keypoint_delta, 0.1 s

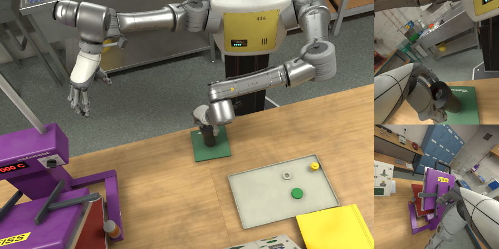R -363 816 654, 0 100 0, -54 0 -84, 104, tips 9 -10 133, 25 112 135, 7 113 135, -11 113 131. L -60 1176 764, 1 100 0, 68 -1 -73, 77, tips 11 -4 134, 26 -97 136, 6 -98 136, -11 -43 71. Camera 1321, -10 83 55, 99 12 0

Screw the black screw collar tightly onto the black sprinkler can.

R500500500 L501500501517501536479499464t500501500i500500500m500500500r500500500
